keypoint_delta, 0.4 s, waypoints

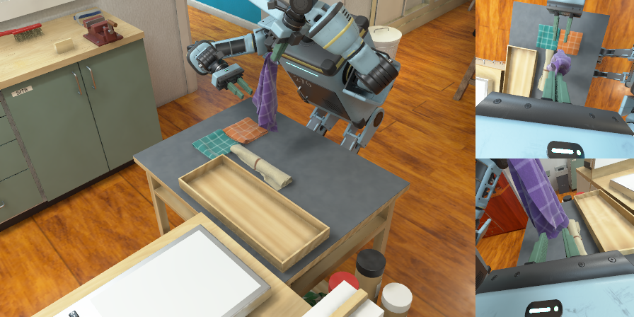R -22 828 1426, 62 31 -72, -76 1 -65, 30. L 82 656 1345, -38 91 16, 75 20 63, 3. Base. Camera 1890, -4 62 79, 100 6 0

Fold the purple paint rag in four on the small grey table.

R504502495497500497504500503 L501500500502501503496499497 B500500500
